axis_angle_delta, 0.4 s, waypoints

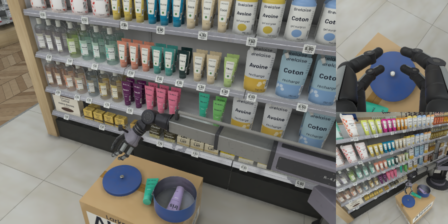R 797 -663 493, 70 -8 -71, -12 -99 0, 29, tips 18 -23 147, 18 22 146, -18 23 146, -18 -23 147. Camera 916 318 1353, -30 -78 -55, -93 36 0

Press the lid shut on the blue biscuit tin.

position: 0.0 0.0 -8.9; rotation: -0.08 1.00 -0.05 0.8; gripper: 2.9; thumb: 0.0 0.0 0.0; index: 0.0 0.0 0.0; middle: 0.0 0.0 0.0; ring: 0.0 0.0 0.0
